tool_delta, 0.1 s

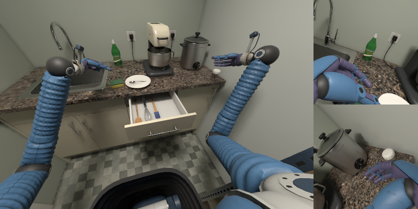R 373 239 676, -81 27 51, 58 41 71, 116, tips 15 -27 139, 23 111 142, 6 111 142, -11 111 137. L -294 272 608, 69 46 56, 63 1 -78, 30, tips 16 -5 144, 15 -65 142, 6 -35 81, -8 -32 70. Camera 1361, 1 68 73, 100 -2 0

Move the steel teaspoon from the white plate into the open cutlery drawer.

R500500500500500500500 L499499538492491506486t499488501i500505500m500501500r500500500
